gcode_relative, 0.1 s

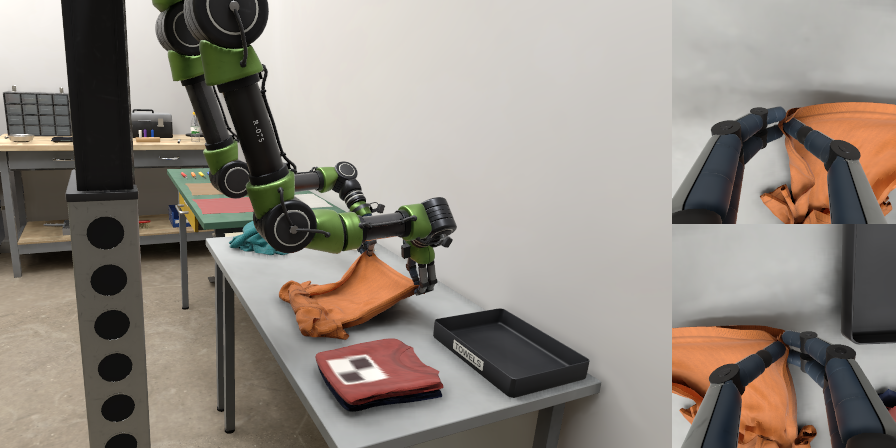R 585 -125 892, 21 14 -97, -1 -99 -14, 0, tips 0 -7 143, 12 7 145, -12 6 145. L 587 159 893, 21 -14 -97, -1 -99 15, 0, tips 0 8 143, 12 -7 145, -12 -7 145. Base. Camera -109 -1109 1372, 40 87 -27, 91 -41 5

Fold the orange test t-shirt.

T1 G91 G1 X-3.8 Y-0.1 Z14.1 A0.3 B-2.8 C-0.4 S0.0
T2 G91 G1 X-3.4 Y-0.2 Z14.3 A-0.3 B-2.6 C0.3 S0.0
